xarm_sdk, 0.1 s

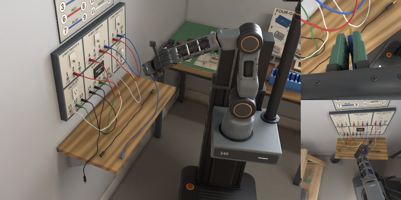R -34 -435 259, -48 -50 -72, -67 74 -6, 11. Base. Camera 1388 -236 1213, -78 -10 -62, -15 99 3
arm.set_servo_cartesian([-34.4, -434.7, 258.6, -174.9, -43.5, -141.2])
arm.set_gripper_position(99)
base.move(0.0, 0.0, 0.0)

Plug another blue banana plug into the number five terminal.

arm.set_servo_cartesian([-14.2, -453.4, 293.0, -172.1, -46.1, -134.7])
arm.set_gripper_position(1)
